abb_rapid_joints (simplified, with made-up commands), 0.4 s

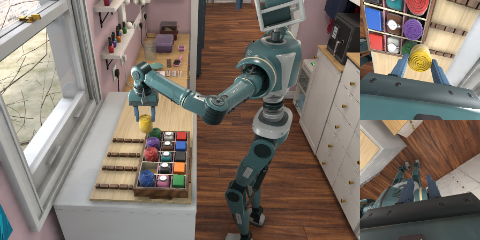R joints 169 46 -121 96 -35 115 -132, 289 -250 426, 1 0 -100, -1 -100 -1, 30. L joints 90 84 -72 87 -90 107 -63, 387 542 150, 0 -1 -100, 91 42 0, 53. Torso joints 490. Base. Camera -217 1388 843, 39 -73 -56, -89 -47 0
T_ROB_R: MoveAbsJ [169.2,45.5,-120.9,95.6,-35.5,115.4,-131.6], v10, fine, tool0;
T_ROB_R: g_MoveTo 30.4;
T_ROB_L: MoveAbsJ [89.5,84.5,-72.4,86.9,-90.3,106.9,-62.7], v10, fine, tool0;
T_ROB_L: g_MoveTo 53.0;
Set_torso [489.7];
Set_base [0.0,0.0,0.0];

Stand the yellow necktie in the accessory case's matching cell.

T_ROB_L: MoveAbsJ [88.1,92.9,-70.9,79.3,-92.7,107.1,-79.0], v300, fine, tool0;
T_ROB_L: g_MoveTo 49.6;
Set_base [-0.1,0.2,0.0];
